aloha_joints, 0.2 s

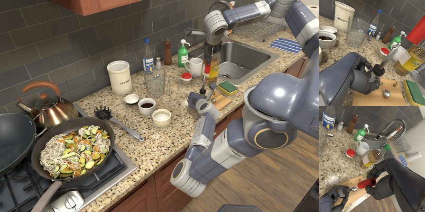R joints 19 111 -95 90 79 -106 115, 506 -117 270, -3 -4 -100, 64 -77 1, 15, tips 15 30 124, 24 60 125, 6 61 125, -10 43 56, -22 42 51. L joints 36 33 -95 94 -13 -34 122, 504 -93 79, 23 -84 -49, -97 -26 -1, 16, tips 18 -25 125, 16 -69 125, 6 -43 73, -10 -40 65, -22 -39 59. Torso joints 696. Base. Camera -38 622 759, 60 -48 -64, -66 -75 -4
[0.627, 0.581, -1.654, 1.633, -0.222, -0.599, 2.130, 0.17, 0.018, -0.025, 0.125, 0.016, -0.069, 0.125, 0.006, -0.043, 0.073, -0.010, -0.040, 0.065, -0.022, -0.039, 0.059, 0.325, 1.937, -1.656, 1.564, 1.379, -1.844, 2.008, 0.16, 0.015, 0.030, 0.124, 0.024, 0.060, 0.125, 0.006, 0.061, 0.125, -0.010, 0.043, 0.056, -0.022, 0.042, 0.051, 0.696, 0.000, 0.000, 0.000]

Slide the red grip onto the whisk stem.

[0.620, 0.581, -1.651, 1.624, -0.219, -0.603, 2.130, 0.17, 0.015, -0.025, 0.124, 0.015, -0.070, 0.125, 0.006, -0.043, 0.072, -0.010, -0.040, 0.064, -0.021, -0.039, 0.059, 0.268, 1.936, -1.658, 1.535, 1.388, -1.864, 2.027, 0.00, 0.016, 0.045, 0.119, 0.023, 0.053, 0.122, 0.006, 0.054, 0.122, -0.010, 0.043, 0.056, -0.022, 0.042, 0.051, 0.695, 0.000, 0.000, 0.000]
